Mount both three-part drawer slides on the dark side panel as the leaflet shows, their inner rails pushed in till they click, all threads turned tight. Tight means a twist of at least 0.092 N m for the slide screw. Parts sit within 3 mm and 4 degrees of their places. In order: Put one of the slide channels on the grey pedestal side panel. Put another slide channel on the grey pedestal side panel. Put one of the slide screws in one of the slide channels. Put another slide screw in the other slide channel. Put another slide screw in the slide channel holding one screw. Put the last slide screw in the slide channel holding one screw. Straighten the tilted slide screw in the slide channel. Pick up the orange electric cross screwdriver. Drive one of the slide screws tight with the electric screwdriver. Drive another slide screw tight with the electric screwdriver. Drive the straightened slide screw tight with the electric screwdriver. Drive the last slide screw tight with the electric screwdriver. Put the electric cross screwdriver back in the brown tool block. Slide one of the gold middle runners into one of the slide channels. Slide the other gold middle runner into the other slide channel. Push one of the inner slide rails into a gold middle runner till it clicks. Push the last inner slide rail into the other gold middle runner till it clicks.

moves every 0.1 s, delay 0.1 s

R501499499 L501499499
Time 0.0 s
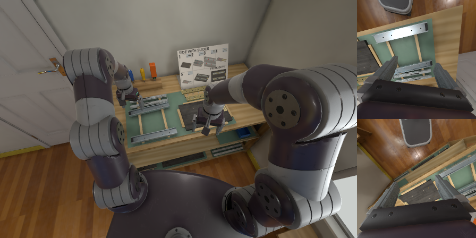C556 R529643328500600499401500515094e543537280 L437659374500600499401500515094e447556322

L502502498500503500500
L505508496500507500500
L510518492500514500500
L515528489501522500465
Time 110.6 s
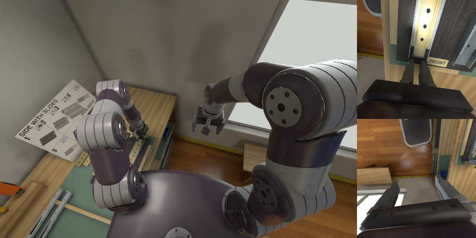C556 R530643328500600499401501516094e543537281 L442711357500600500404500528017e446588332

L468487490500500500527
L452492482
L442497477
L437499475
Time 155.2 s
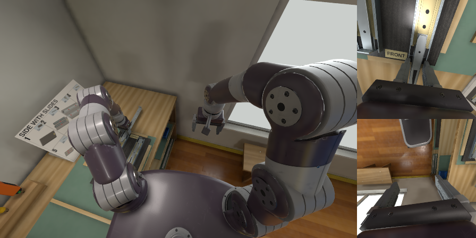C556 R530643328500600499401501516094e543536281 L415710364500600500404500529034e430593330

L500497499
L500492499
L501487500
L503482505501500500500
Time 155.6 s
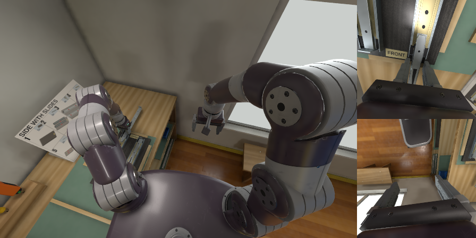C557 R530643328500600499401501516094e543536281 L415709363500600500404500528034e430592330

L506481514502500499500
L510487531504500499500
L515494547507500498474
L518497558509500497500
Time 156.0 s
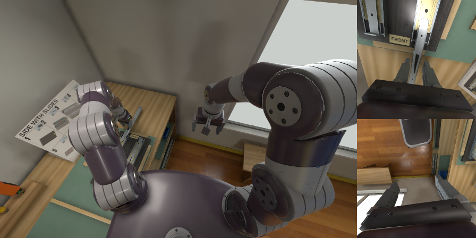C556 R530643328500600499401501516094e543536281 L418703374501600505404500528034e432589331

L520497564511500497500
L520497566513500497500
L520497565514500496500
L519497562514501496500
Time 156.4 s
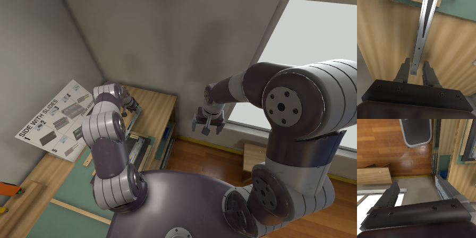C557 R529643328500600499401501516094e543536280 L426702401506598520404500528034e437599338

L517498556513501497500
L513505541510500497500
L509512525507500498500
L504518511
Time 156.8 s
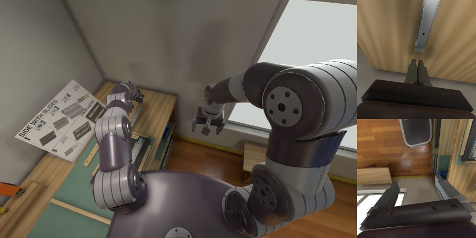C557 R529643328500600499401501516094e543536280 L433704422510594534404500529006e440615343

L500521500
L497514490
L495505482499500501500
L494500478498499501500
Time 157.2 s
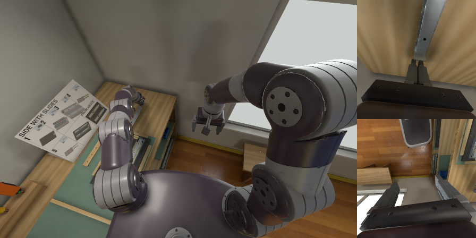C557 R529643328500600499401501516094e543536280 L432711421511593535404500529006e440623342

L495499477497500501500
L493499472495500501500
L491499466493500502500
L490499461491500503500
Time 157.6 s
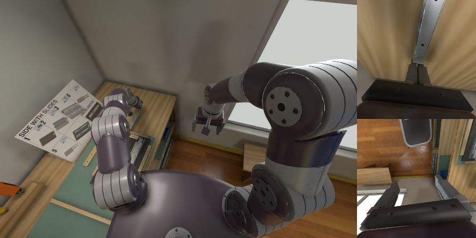C557 R529643328500600499401501516094e542536280 L429711411509595531404500528006e438614340

Re500500500 L489499458490500503500e496483491
L488499456490500503500
L487499455490500503500
L487500454490500503500
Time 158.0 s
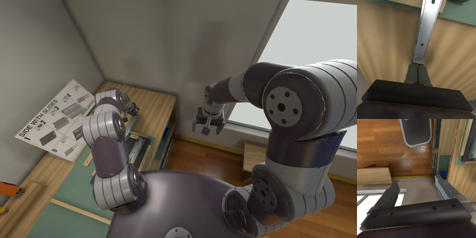C557 R529643328500600499401501516094e543536281 L424711393505598517404499528006e436605337

L488500454490500502500
L488499456491500502500
L489499461493500503500
L492500471495500502500
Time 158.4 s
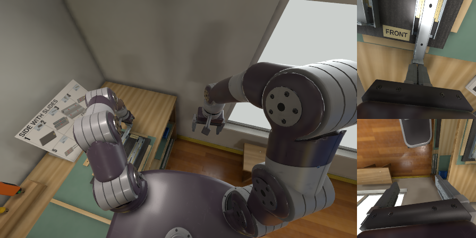C557 R530643328500600499401501516094e543536281 L418711374501600504404500529006e432598333

L495499481496500501500
L496499487
L497499488
L497499488
